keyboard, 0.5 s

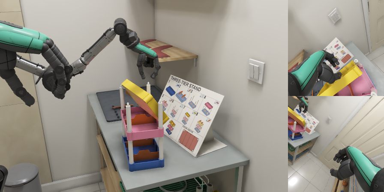R -174 147 432, 14 99 8, 87 -16 46, 29, tips 15 25 124, 21 69 125, 4 69 125, -12 70 122, -28 72 109. L 6 306 1072, -3 100 -1, -95 -3 -32, 24, tips 15 -27 124, 23 -66 126, 6 -67 125, -10 -40 66, -22 -39 59. Base. Camera 694, -1 34 94, 100 4 0

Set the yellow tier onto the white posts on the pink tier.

L> a26 f33 w67 k7 q5 j17
